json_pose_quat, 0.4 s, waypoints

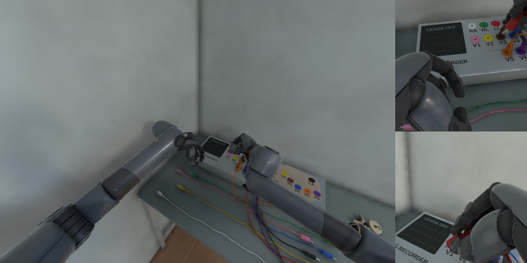R 636 -129 199, 41 40 -82, 89 -38 25, 2, tips 16 38 123, 24 57 125, 6 56 124, -14 42 56. L 605 10 137, -39 -38 -84, -91 31 27, 4, tips 17 -32 106, 25 -61 108, 6 -44 74, -13 -40 66. Base. Camera 137 3 668, 79 2 -61, 3 -100 0
{"right": {"position": [0.636, -0.129, 0.199], "rotation": [0.047, -0.777, -0.554, -0.296], "gripper": 0.002, "thumb": [0.016, 0.038, 0.123], "index": [0.024, 0.057, 0.125], "middle": [0.006, 0.056, 0.124], "ring": [-0.014, 0.042, 0.056]}, "left": {"position": [0.605, 0.010, 0.137], "rotation": [0.280, 0.585, -0.760, 0.035], "gripper": 0.004, "thumb": [0.017, -0.032, 0.106], "index": [0.025, -0.061, 0.108], "middle": [0.006, -0.044, 0.074], "ring": [-0.013, -0.040, 0.066]}, "base": [0.000, 0.000, 0.000]}

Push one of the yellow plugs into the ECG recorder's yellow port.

{"right": {"position": [0.677, -0.168, 0.202], "rotation": [-0.007, -0.801, -0.577, -0.160], "gripper": 0.000, "thumb": [0.021, 0.069, 0.108], "index": [0.023, 0.039, 0.117], "middle": [0.006, 0.040, 0.116], "ring": [-0.013, 0.042, 0.056]}, "left": {"position": [0.597, 0.042, 0.120], "rotation": [0.162, 0.617, -0.769, 0.021], "gripper": 0.008, "thumb": [0.017, -0.029, 0.108], "index": [0.025, -0.064, 0.109], "middle": [0.006, -0.044, 0.075]}}
